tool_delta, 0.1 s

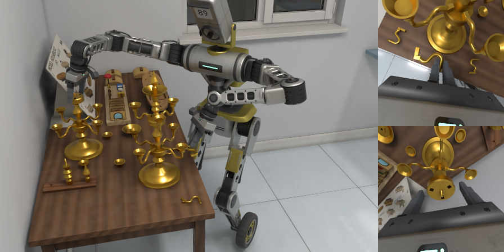R -476 689 1472, -25 97 7, -26 0 -97, 86. L 5 834 1320, -46 86 -20, -39 0 92, 9. Base. Camera 1743, 0 50 87, 100 1 0

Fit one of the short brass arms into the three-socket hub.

R503497473498501496500 L517513457497501489491 B500500500
